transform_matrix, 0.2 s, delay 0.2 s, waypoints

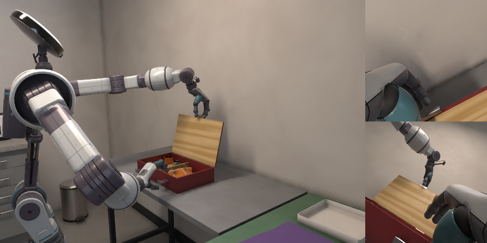R 506 -152 937, 75 38 -54, 48 25 84, 82, tips 21 6 153, 30 109 155, 6 109 154. L 888 74 1189, -24 -16 -96, -95 -15 26, 36, tips 21 -30 153, 30 -86 155, 6 -86 154. Base. Camera -75 -1516 1493, 46 87 -18, 88 -47 -3
right matrix: -0.454 0.479 0.751 0.506 0.891 0.250 0.379 -0.152 -0.006 0.841 -0.540 0.937; gripper: 0.082; thumb: 0.021 0.006 0.153; index: 0.030 0.109 0.155; middle: 0.006 0.109 0.154
left matrix: 0.189 -0.953 -0.235 0.888 -0.975 -0.154 -0.159 0.074 0.115 0.259 -0.959 1.189; gripper: 0.036; thumb: 0.021 -0.030 0.153; index: 0.030 -0.086 0.155; middle: 0.006 -0.086 0.154
base: 0.000 0.000 0.000

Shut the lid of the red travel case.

right matrix: -0.452 0.480 0.752 0.506 0.892 0.253 0.375 -0.153 -0.010 0.840 -0.543 0.938; gripper: 0.083
left matrix: 0.182 -0.956 -0.229 0.888 -0.977 -0.149 -0.155 0.074 0.114 0.252 -0.961 1.189; gripper: 0.024; thumb: 0.022 -0.036 0.153; index: 0.030 -0.079 0.155; middle: 0.006 -0.081 0.154
